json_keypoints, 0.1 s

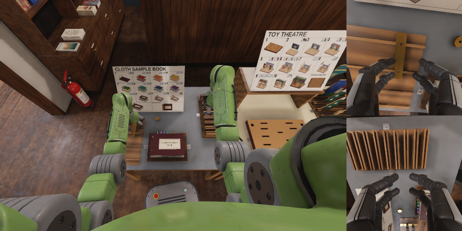R 482 -277 977, 0 0 -100, -99 17 0, 22, tips 19 -19 146, 18 19 146, -18 19 146, -18 -19 146. L 522 152 849, -1 0 -100, -9 -100 0, 49, tips 18 39 147, 18 -26 147, -18 -29 147, -18 27 147. Base. Head -10 60. Camera 100 -12 1649, 49 -9 -87, -17 -98 0
{"right": {"points": [482.2, -277.5, 1097.4, 502.9, -280.7, 977.4, 461.5, -273.7, 977.4], "thumb": [18.7, -19.2, 146.4], "index": [18.4, 18.9, 146.1], "middle": [-18.4, 18.6, 146.5], "ring": [-18.4, -18.9, 146.5]}, "left": {"points": [523.1, 152.0, 969.0, 518.6, 117.2, 849.2, 524.9, 186.0, 848.9], "thumb": [18.4, 39.0, 146.7], "index": [18.4, -26.2, 146.8], "middle": [-18.4, -28.6, 147.0], "ring": [-18.4, 27.3, 146.7]}, "base": [0.0, 0.0, 0.000], "head": [-0.175, 1.046]}

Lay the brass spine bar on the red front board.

{"right": {"points": [481.9, -277.4, 1097.5, 502.5, -280.6, 977.5, 461.2, -273.6, 977.5], "thumb": [18.7, -18.4, 146.7], "index": [18.4, 19.0, 146.0], "middle": [-18.4, 18.7, 146.4], "ring": [-18.4, -19.3, 146.5]}, "left": {"points": [528.2, 157.9, 963.6, 523.8, 131.0, 843.5, 532.0, 185.7, 843.7], "thumb": [18.4, 26.9, 146.6], "index": [18.4, -22.8, 146.9], "middle": [-18.4, -24.1, 146.9], "ring": [-18.4, 23.4, 146.6]}, "base": [0.0, 0.1, 0.000]}
